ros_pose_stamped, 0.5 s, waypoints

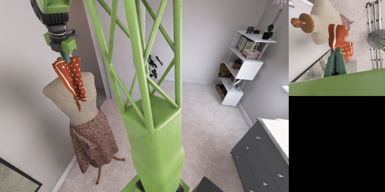R 699 -11 1638, 34 -1 -94, -81 -50 -29, 2. Base. Camera 1 134 1904, 55 -55 -63, -71 -71 0
pose: {position: {x: 0.6988, y: -0.0106, z: 1.6375}, orientation: {x: -0.854, y: 0.491, z: -0.151, w: 0.081}}
gripper: {position: 0.0024}
base: {forward: 0.0000, left: 0.0000, turn_left: 0.000}

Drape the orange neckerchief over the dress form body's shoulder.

pose: {position: {x: 0.7569, y: 0.0661, z: 1.6266}, orientation: {x: -0.702, y: 0.691, z: -0.112, w: 0.135}}
gripper: {position: 0.0000}
base: {forward: 0.0000, left: 0.0001, turn_left: 0.000}
